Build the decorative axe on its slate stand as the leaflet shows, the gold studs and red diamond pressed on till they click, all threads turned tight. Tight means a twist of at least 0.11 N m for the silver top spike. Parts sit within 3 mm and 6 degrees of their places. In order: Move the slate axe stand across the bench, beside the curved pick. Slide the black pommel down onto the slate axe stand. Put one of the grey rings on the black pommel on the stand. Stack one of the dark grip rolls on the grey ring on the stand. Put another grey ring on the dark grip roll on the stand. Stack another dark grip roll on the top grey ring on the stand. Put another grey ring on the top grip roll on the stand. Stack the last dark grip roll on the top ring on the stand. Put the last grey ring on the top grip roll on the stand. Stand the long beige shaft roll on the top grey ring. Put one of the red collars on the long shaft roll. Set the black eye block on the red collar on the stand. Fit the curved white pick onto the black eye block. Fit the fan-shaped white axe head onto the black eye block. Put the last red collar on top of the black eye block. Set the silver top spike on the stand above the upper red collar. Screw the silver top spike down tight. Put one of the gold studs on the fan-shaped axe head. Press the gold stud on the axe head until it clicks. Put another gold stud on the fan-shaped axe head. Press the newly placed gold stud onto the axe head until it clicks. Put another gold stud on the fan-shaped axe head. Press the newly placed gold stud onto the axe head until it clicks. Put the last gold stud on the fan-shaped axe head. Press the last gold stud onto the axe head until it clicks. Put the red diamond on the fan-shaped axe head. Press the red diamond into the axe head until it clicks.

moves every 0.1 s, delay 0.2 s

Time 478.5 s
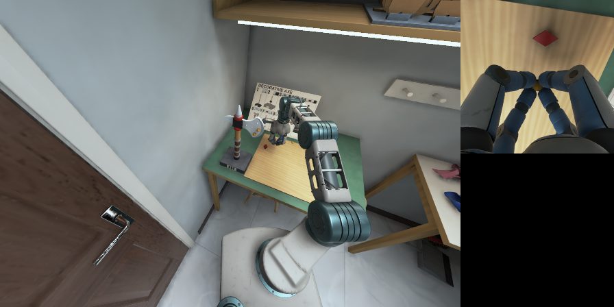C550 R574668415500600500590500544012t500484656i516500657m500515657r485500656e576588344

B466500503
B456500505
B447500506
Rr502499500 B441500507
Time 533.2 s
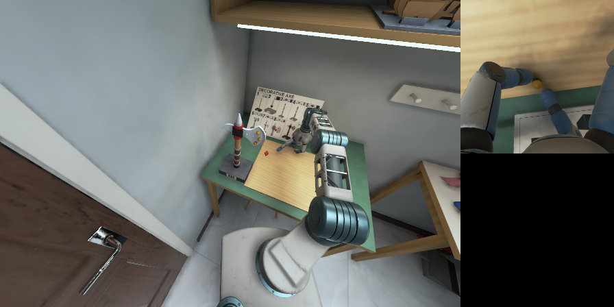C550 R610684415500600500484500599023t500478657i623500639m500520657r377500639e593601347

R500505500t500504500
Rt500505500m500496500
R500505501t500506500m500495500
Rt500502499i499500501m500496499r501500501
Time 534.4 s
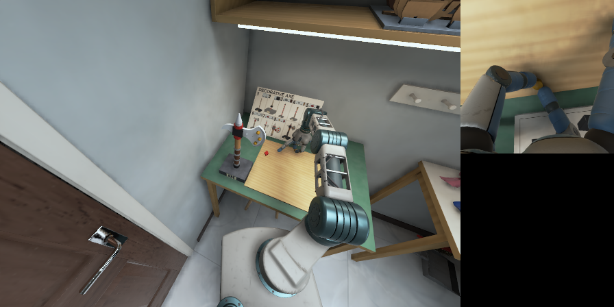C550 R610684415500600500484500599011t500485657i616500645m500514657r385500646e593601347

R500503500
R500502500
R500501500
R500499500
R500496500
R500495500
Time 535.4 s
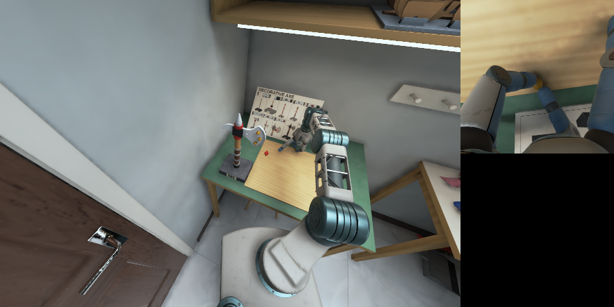C550 R610682415500600500484500599011t500485657i612500647m500514657r388500647e593599347

hold
R498496499500499500500
R494491498500496500500
R488487495500492500500
R481485494500488500500
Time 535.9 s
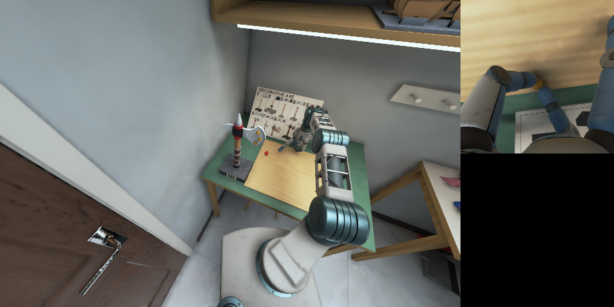C550 R609681414500600500483500598011t500485657i612500647m500514657r388500647e593598346

R474485492500484500500
R468486492500479501500e489486489
R464489493500476501500e487489491
R462492495499474500500e483492494
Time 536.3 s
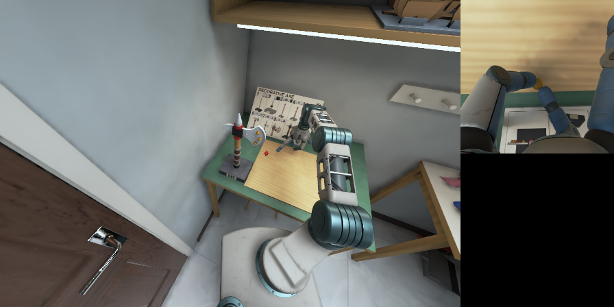C550 R601675412500600500464500593011t500485657i612500647m500514657r388500647e589591342

R460496497499473500500e482496497
R460500499499473500500
R461503500500473500500
R460505501500474500500
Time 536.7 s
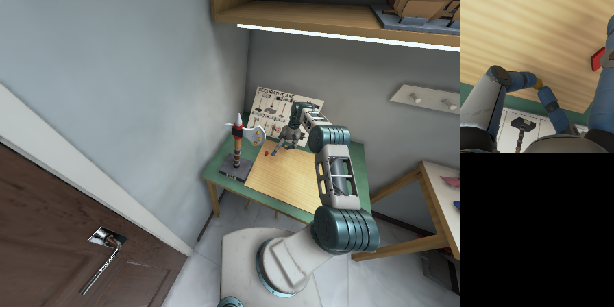C550 R585672410500600500431500573011t500485657i612500647m500514657r388500647e582589340

R464506501500477500500
R469506502500480501500
R476505502500485501500
R483504502500490500500
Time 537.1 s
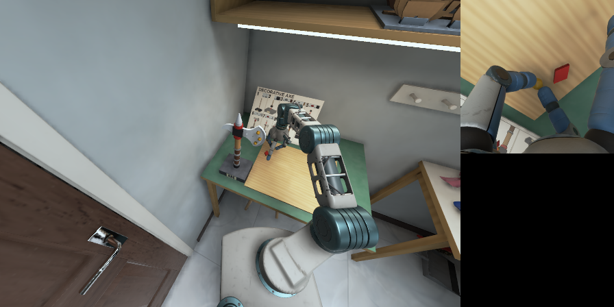C550 R569674410500600500410500544011t500485657i612500647m500514657r388500647e574589341

R491503501500495500500
hold
hold
hold
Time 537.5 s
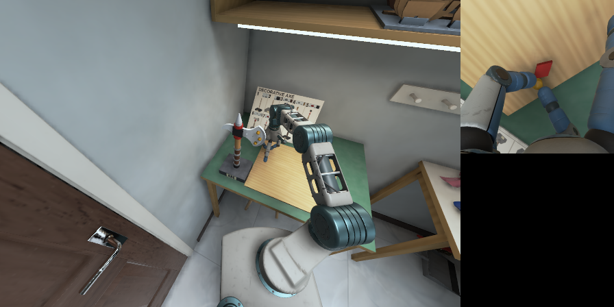C550 R563676411500600500405500531011t500485657i612500647m500514657r388500647e572590342

hold
R499504500
R499508500
R499512501
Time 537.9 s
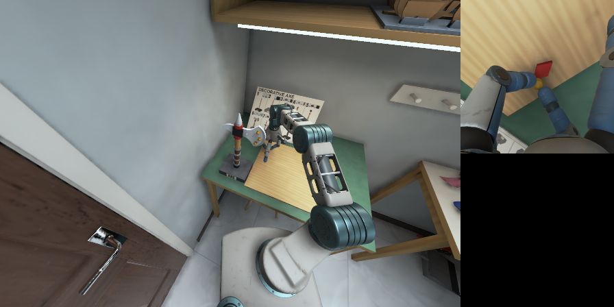C550 R563676411500600500405500532011t500485657i612500647m500514657r388500647e572590343

R500512501
R500509500e500508501
R499506500500500499500t500501500m500497499
Rm500499500
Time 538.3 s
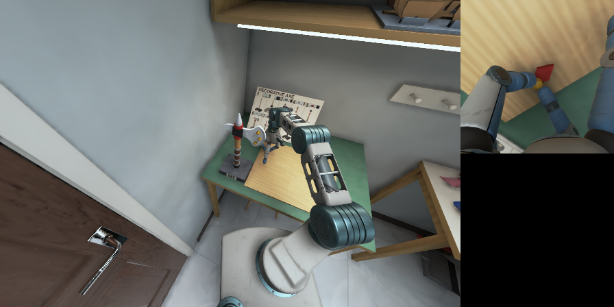C550 R563680411500600500405500532011t500485657i612500647m500514657r388500647e571592343

Rt500499500m500501500
Rt500497500m500504500
Rt500496500
hold
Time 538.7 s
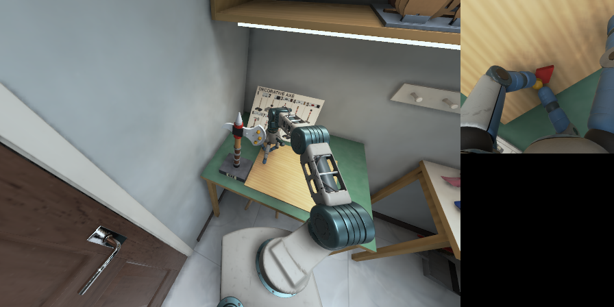C550 R562680411501600500405501532013t500484657i612500647m500516657r388500647e571592344

Ri506500496m500502500r494500496
Ri508500493m500502500r491500493
Ri509500493r491500493
R500501499i506500494r494500494
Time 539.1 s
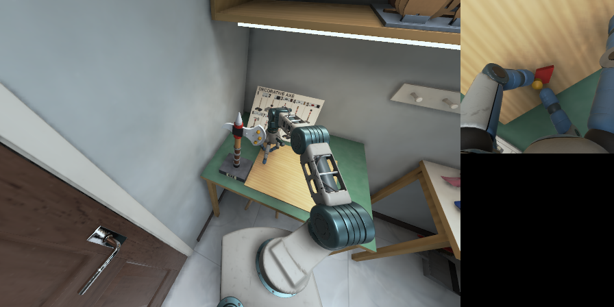C550 R562680411501600500405501532020t500481657i617500644m500519657r383500644e571592344

Rt500505500i505500496m500496500r495500496
hold
Rt500505500m500495500
Rt500501499m500498499
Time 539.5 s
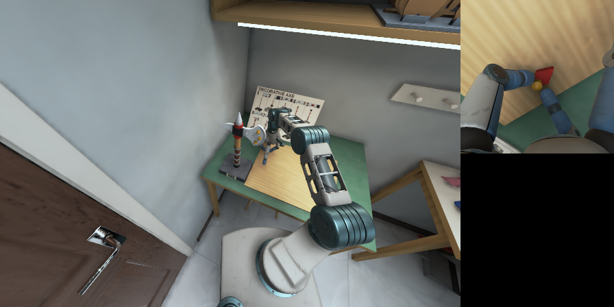C550 R562681411501600500405501532015t500484658i623500639m500517657r377500639e571592343

Rt500503499i498500502m500496498r502500502
Ri496500503r504500504
Ri495500504m500496498r505500504
Ri495500504r504500504
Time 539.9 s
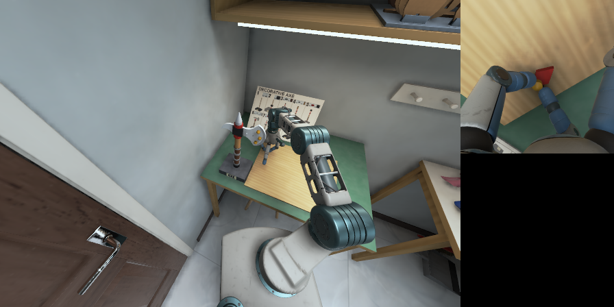C550 R562681411501600500405501532012t500485657i622500640m500516657r378500640e571592343

Ri493500505r503500503
Rt500503498r505500504
Rt500501499i499500501m500498499r502500501
Rt500500501i504500497m500500501r498500499
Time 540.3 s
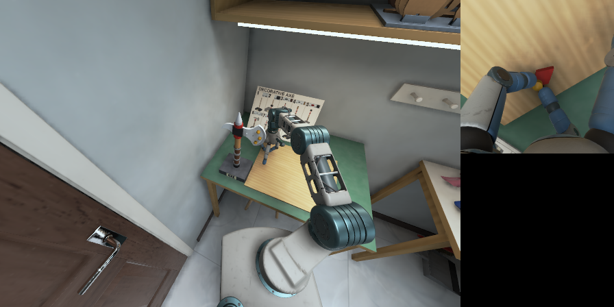C550 R562681411501600500405501532011t500486657i615500645m500516657r382500644e571592343

Rt500497500m500502500
Rt500496500m500504500
hold
Rt500497500i502500499m500502500r499500499
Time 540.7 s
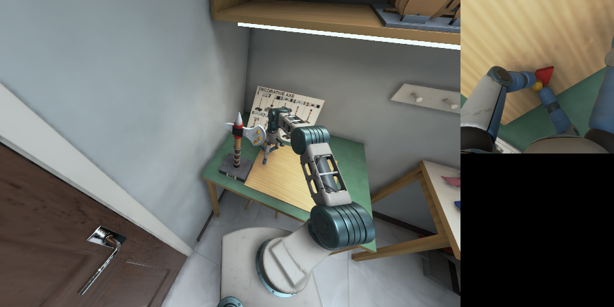C550 R562681411501600500405501532016t500483657i619500643m500518657r381500643e571592343

Rt500498500i503500497r497500497
Ri504500497r496500497
R500501500i503500497
Rr498500498
Rt500505500m500496500r498500498
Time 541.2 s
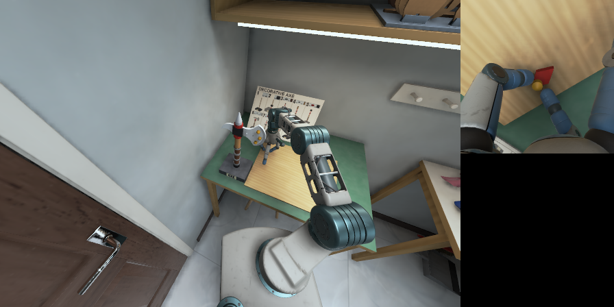C550 R562681411501600500405501532021t500480657i622500640m500520657r378500640e571592343

Ri501500499
Rt500505500m500495500
Rt500502499m500498499
Rt500503499i498500502m500495498r502500502
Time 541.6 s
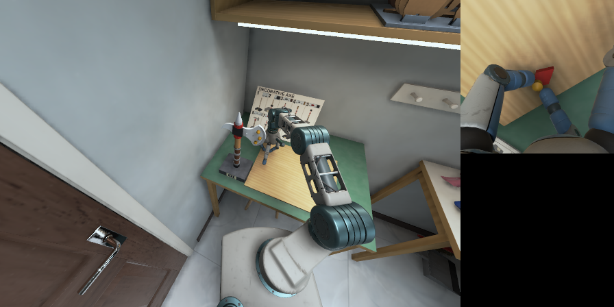C550 R562681411501600500405501532014t500484658i624500639m500517657r376500638e571592343

Ri496500504r504500504
Rt500503499i495500504m500495498r505500505
Ri496500504r505500504
Ri497500503
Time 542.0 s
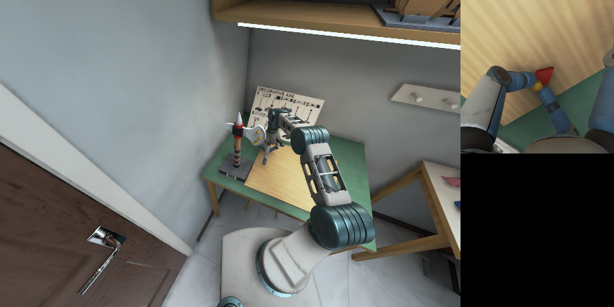C550 R562681411501600500405501532012t500485658i621500641m500516657r378500640e571592343

Ri495500504r502500502
Ri498500502r504500503
hold
R500497500
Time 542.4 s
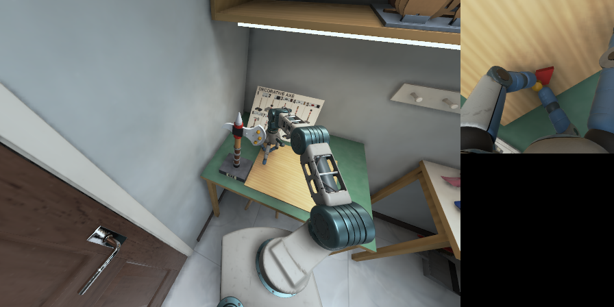C550 R562681411501600500405501532012t500485658i617500645m500515657r382500644e571592343

R500494500
R502487498r502500502
R506481494
R516476486
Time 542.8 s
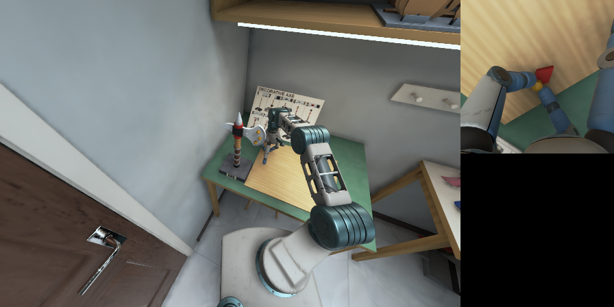C550 R562679411501600500405500532012t500485658i616500645m500515657r386500646e571591343

R524476478r498500498
R526480476500500501500r496500497
R521486480
R512493489
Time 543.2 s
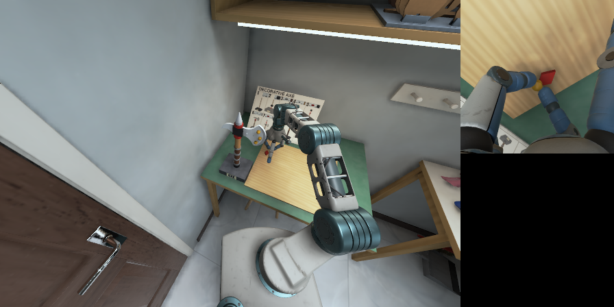C550 R570670404501600500405500532012t500485658i616500645m500515657r387500647e577583334

hold
hold
R500500500
hold
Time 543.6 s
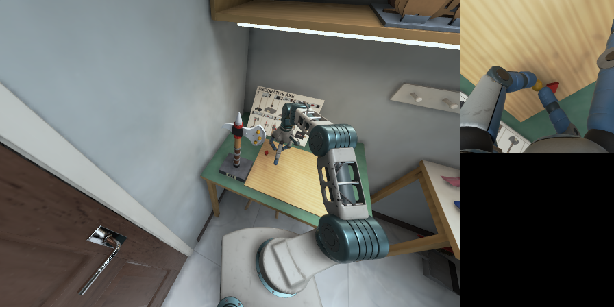C550 R574667400500600500405500532012t500485658i616500645m500515657r384500645e579580331

B498500500
B490500501
B479500502
B469500503
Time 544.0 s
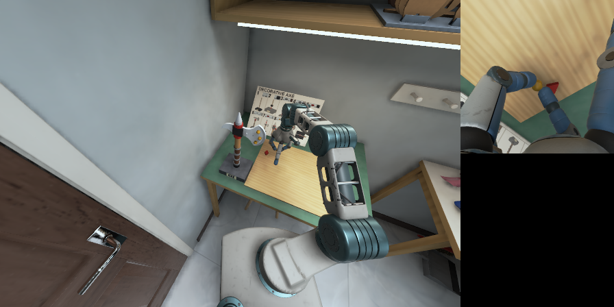C550 R574667400500600500405500532012t500485658i616500645m500515657r384500645e579580330

B459500505
B451500506
B444500507
B439499508
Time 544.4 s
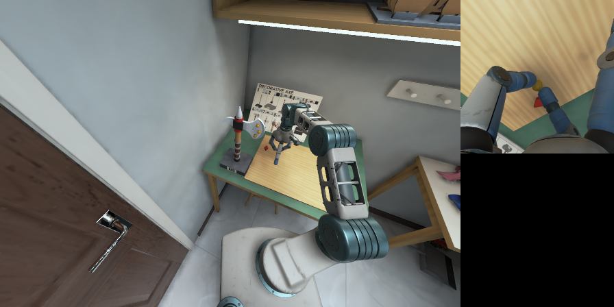C550 R574667400500600500405500532012t500485658i616500645m500515657r384500645e579581328

B436499508
B435499506
B435500506
B437500506
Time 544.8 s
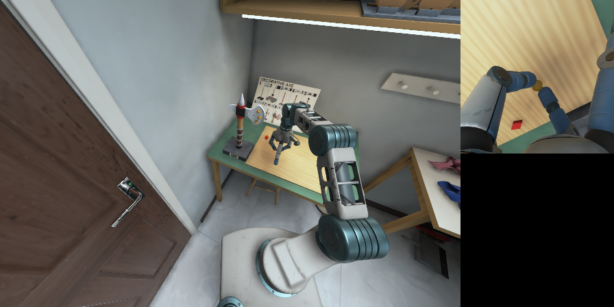C550 R574667400500600500405500532012t500485658i616500645m500515657r384500645e579580328

B442500507
B448499507
B455500506
B464500503
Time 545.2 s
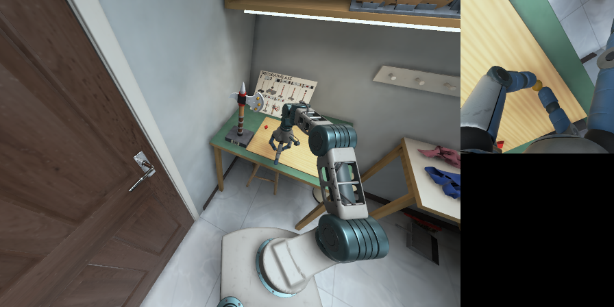C550 R574667400500600500405500532012t500485658i616500645m500515657r384500645e579580329

B475500502
B486500502
hold
hold
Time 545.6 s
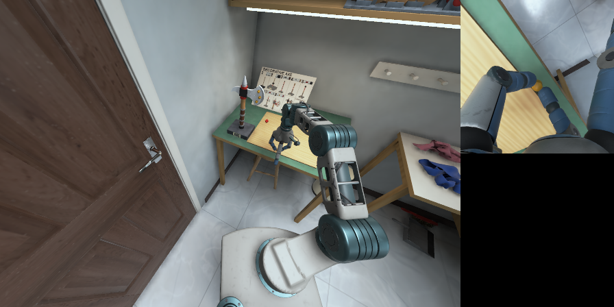C550 R574667400500600500405500532012t500485658i616500645m500515657r384500645e579580331

hold
hold
R495494504504505498500
R489488510509511496500
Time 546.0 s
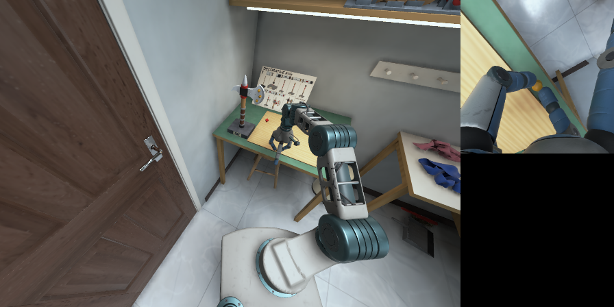C550 R574667400500600500405500532012t500485658i616500645m500515657r384500645e579580331

R483482514514517495500
R480479517517521494500
R478476520520523495500
R475474522522524495500
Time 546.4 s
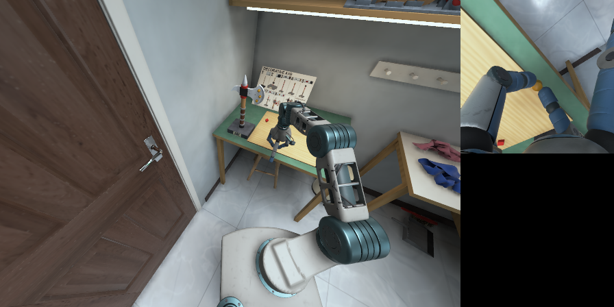C550 R569662405506599514413499548012t500485658i616500645m500515657r384500645e572576327

R475473522524524497500
R475474523525523498500e472502492
R475474523526522500500e473507493
R475474523527521502500
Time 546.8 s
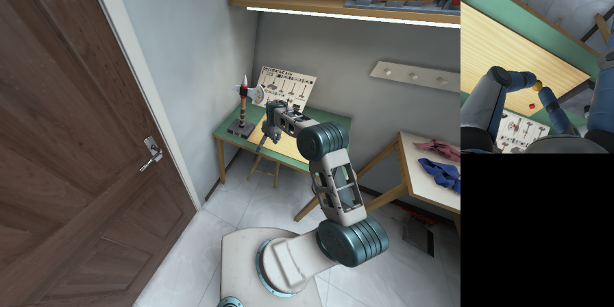C550 R560651415521589540434483573012t500485658i616500645m500515657r384500645e562574323

R475475523528520503500
R475475523529519504500
R474475523529517506500
R475475523530516507500
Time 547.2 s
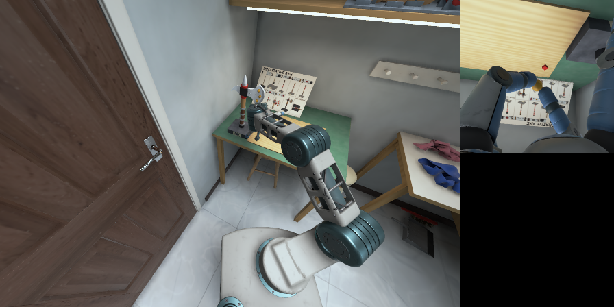C550 R550639425534570563458451577012t500485658i616500645m500515657r384500645e550578323

R476475523531514508500
R475476524532512508500e470530513
R475476524532510509500
R476476524532508510500
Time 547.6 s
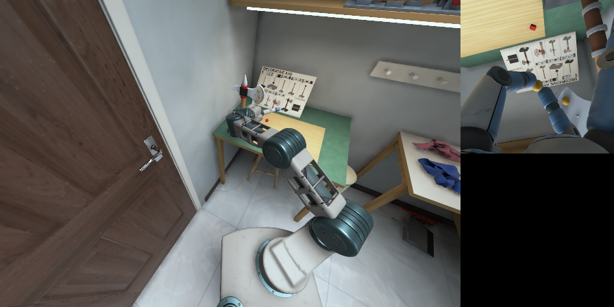C550 R540628435543544579481419556012t500485658i616500645m500515657r384500645e538587328

R478477522530505510500
R480480520527504509500
R484485516522502507500
R488490512516501505500t500504498m500497499
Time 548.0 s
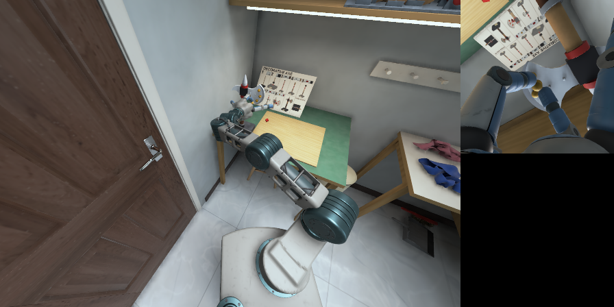C550 R531617445548514587498402517012t500485658i616500645m500515657r384500645e527598336

R495494506509501502500
hold
hold
hold
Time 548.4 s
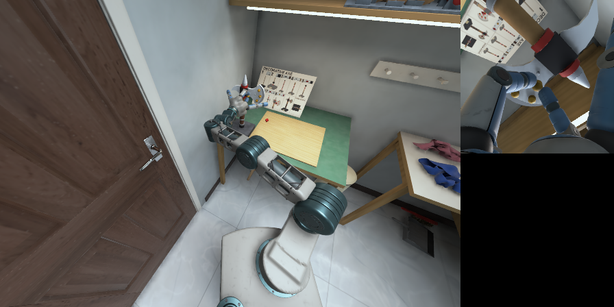C550 R527612449549501587505400498012t500486657i616500645m500516658r384500645e523603339

R502501503t500502499m500495498
R504501507500499500500
R506500510
R506500510
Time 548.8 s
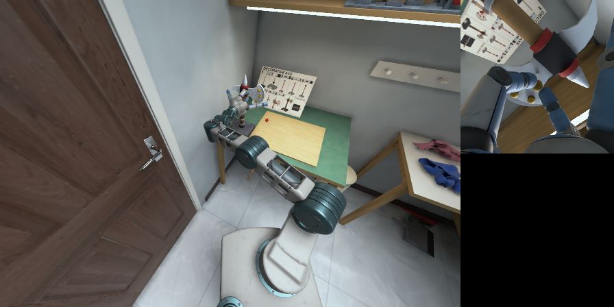C550 R528613450549500587504400498012t500486657i616500645m500516658r384500645e524603340

R504500509
R503500507
R503500504
hold
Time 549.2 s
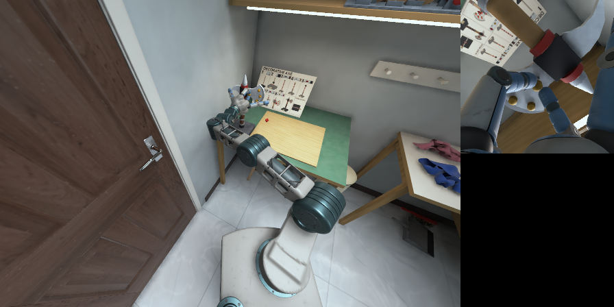C550 R530613454549500587504400498012t500486657i616500645m500516658r384500645e524603342

hold
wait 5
R500500501
R500500502501500500500
R501500503
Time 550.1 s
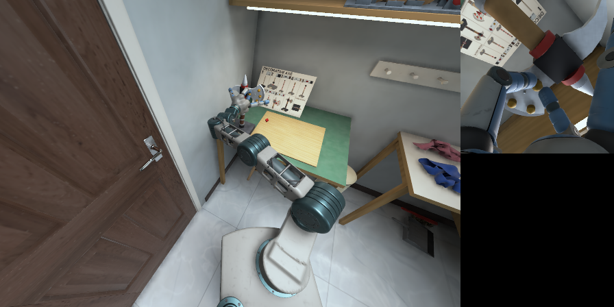C550 R530613455549500587504400498012t500486657i616500645m500516658r384500645e525603342

R502500504t500502499m500494497
R503499504500497500500e508502499
R503500503500494500500
R505499502500491500500
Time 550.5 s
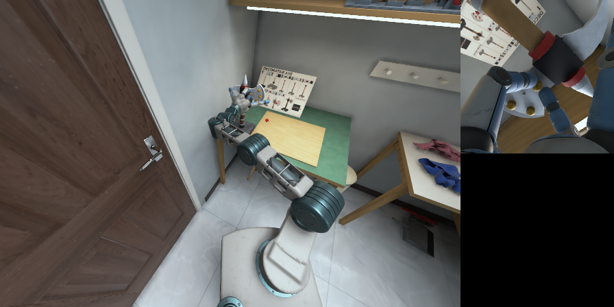C550 R531613456548500588504400497011t500486657i616500645m500516658r384500645e526604343

R505500502500490500500
hold
R501499501500497500500
hold
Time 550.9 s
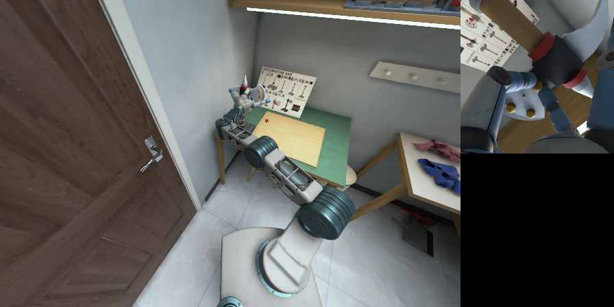C550 R532614457538500593505400498011t500485657i616500645m500516657r384500645e533603339

R501500500
hold
hold
R500501501
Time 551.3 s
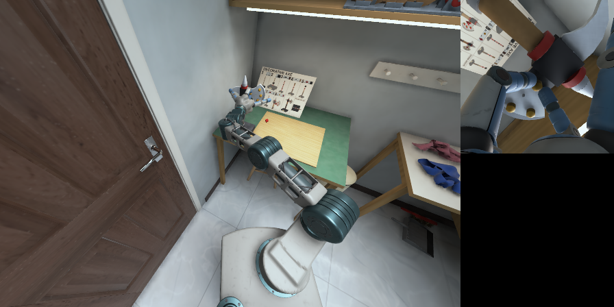C550 R532613457536500593505400498011t500485657i616500645m500515657r384500645e534603338

hold
hold
R499500501
R499499501
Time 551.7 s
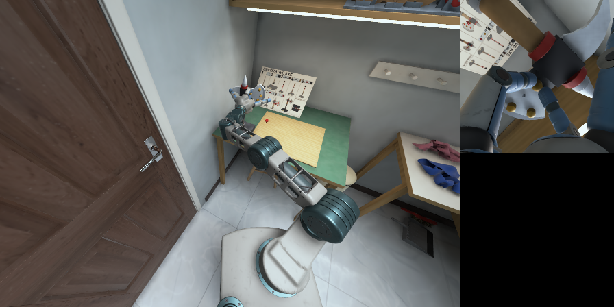C550 R532614458536500593505400498011t500485657i616500645m500515657r384500645e534603339

hold
R500499500
hold
R501500501500499500500
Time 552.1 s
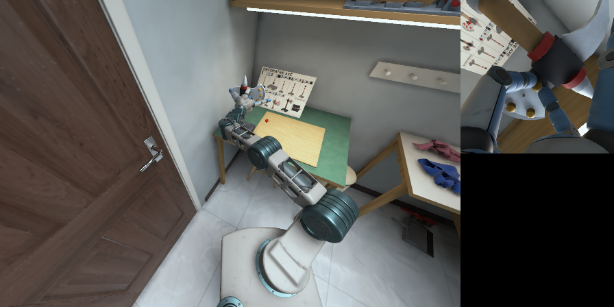C550 R532614458537500593505400498011t500485657i616500645m500515657r384500645e534603339

hold
R501500501500499500500
Rt500502499m500496498
Rt500501500m500499500
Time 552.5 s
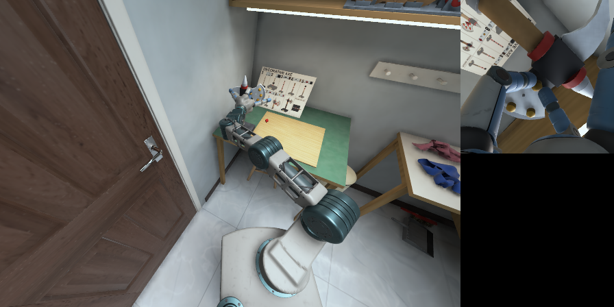C550 R532613458536500593505400498011t500485657i616500645m500515657r384500645e535603338

Rt500499500m500501500
Rt500496500m500503500
Rm500504500
hold
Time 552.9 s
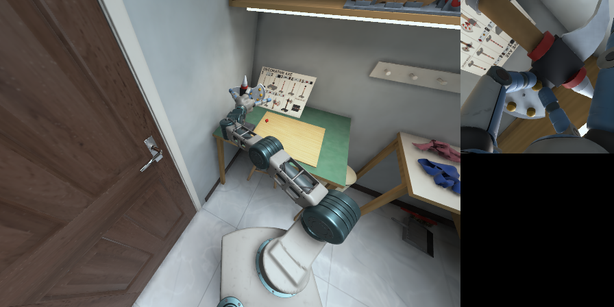C550 R532613458535500594505400498013t500485657i616500645m500516657r384500645e535603338

hold
Rt500498500m500502500
Rm500502500
hold
Rt500499501
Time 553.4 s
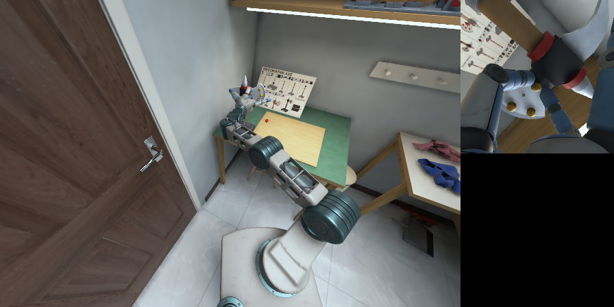C550 R532613458535500594505400498020t500481657i616500645m500519657r384500645e535603338

Rt500498501i508500493r492500493
Rt500501500i506500495m500497499r494500495
Rt500502499i503500498m500496499r497500498
R500500499i498500502r502500502
R499500498t500499501i503500498m500502501r498500498
